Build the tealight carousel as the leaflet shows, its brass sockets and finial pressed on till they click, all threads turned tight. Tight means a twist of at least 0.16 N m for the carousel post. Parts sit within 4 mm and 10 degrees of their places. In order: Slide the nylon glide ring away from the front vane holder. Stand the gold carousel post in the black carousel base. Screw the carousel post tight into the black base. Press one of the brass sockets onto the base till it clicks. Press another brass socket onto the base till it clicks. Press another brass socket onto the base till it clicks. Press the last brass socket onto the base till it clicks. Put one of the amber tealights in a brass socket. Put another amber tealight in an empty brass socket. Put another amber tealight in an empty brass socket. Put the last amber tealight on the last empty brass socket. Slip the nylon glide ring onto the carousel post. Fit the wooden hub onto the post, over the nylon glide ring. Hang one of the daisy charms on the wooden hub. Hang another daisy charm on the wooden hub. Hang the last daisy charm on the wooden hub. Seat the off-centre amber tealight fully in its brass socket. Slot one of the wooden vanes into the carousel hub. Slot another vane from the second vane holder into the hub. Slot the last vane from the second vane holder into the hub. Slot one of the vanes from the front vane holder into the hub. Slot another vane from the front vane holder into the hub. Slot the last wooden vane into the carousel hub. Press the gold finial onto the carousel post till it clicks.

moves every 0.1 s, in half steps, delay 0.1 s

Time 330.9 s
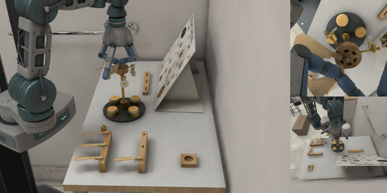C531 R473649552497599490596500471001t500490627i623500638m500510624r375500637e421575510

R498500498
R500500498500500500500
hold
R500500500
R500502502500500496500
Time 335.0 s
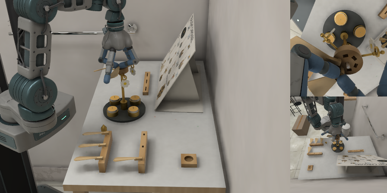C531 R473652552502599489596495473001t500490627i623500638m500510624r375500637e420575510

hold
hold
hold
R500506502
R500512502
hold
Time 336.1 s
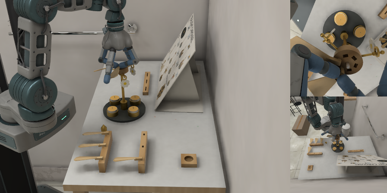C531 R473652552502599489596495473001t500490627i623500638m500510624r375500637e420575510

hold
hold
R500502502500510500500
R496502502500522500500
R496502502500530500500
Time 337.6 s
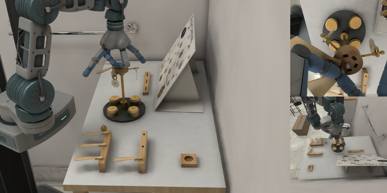C531 R469652554495599490557495418001t500490627i623500638m500510624r375500637e421576511

R498502506500538500500
R498502506500538500500
R498502506500534500500
R500502504500528500500
R500502504500520502500
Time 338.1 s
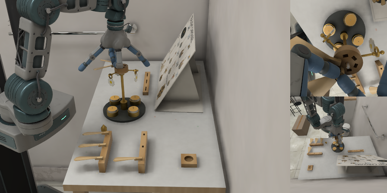C531 R469652556493599492527495404001t500490627i623500638m500510624r375500637e422577511

R500502502498512502500
hold
hold
R500502500500500500500
hold
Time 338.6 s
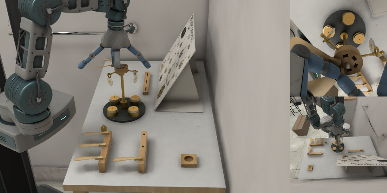C531 R468652556491599493518494402001t500490627i623500638m500510624r375500637e423577511

hold
Rt500505495i501500499m500493494
Rt500499500i501500500m500499500
Rt500498500i501500500m500502500
Rt500496500i499500500m500505500
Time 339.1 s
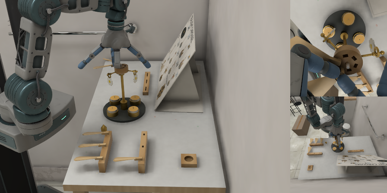C531 R468652556491599493518495402001t500489627i624500638m500510624r375500637e423577511

R500502500t500496500i500500499
Ri501500498
Rt500497501i499500500m500501500
R500500500t500497502i501500500
R500492500i501500499
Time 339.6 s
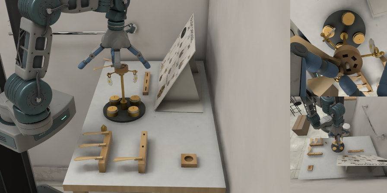C531 R468652556491599493518495402009t500486625i621500639m500514624r375500637e423577511

R500478500
R500474500t500498501
Rt500499500i501500500m500501502
R500496500i501500500r501500501
Rm500502503
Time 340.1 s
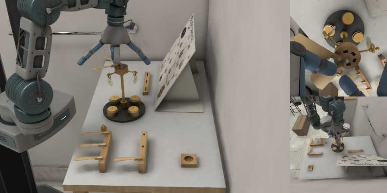C531 R468648556491599493518494402012t500483627i624500638m500515625r375500637e423577510

Rt500501500
Rt500505500i501500500m500496501
R504506500
R508510502t500505500
R508510502t500505500m500495500
Rt500505500m500495500
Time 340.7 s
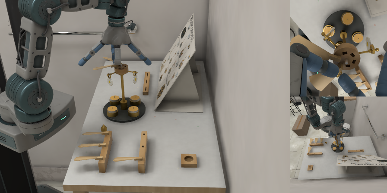C531 R469649556491599493518494402005t500488627i624500638m500512627r376500638e423577511

Rt500505500
Rt500501499m500499499
Rt500502498i495500505m500497497r507500506
Rt500505495i503500496m500492492r498500498
Ri505500495m500492493
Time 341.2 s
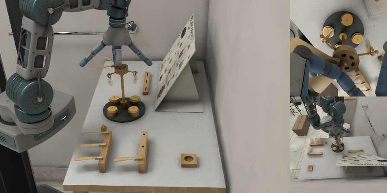C531 R470650556491599493518494402000t500492627i624500638m500509627r376500638e424577511

Ri505500495
Rt500504497i503500497
hold
Ri499500500
Ri499500500
Ri499500501
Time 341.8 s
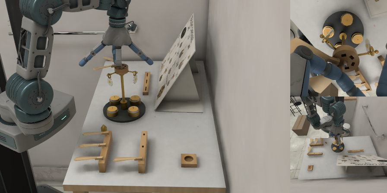C531 R470650556491599493518494402000t500493626i628500634m500507626r374500636e424577511

hold
Ri501500499
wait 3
R498500500
R498502500502500500500
R498506500
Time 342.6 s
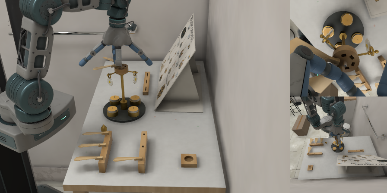C531 R470650556491599493518494402000t500493626i625500637m500507626r374500636e424577511

R500510498
R500512500
R500512500
R500512500
R500500500
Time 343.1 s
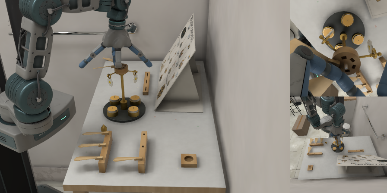C531 R469652556491599494518495402000t500494625i625500637m500507625r374500636e423577511

hold
hold
hold
hold
hold
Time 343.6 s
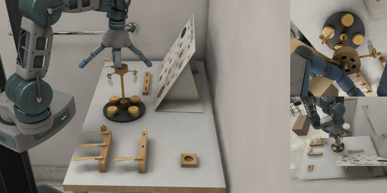C531 R469652556491599494518495402000t500494626i625500637m500507626r374500636e423577511

Rt500494501i499500502m500505501r502500502
Rt500488502m500511502
Rt500488502m500511502
R500500500t500490502
hold
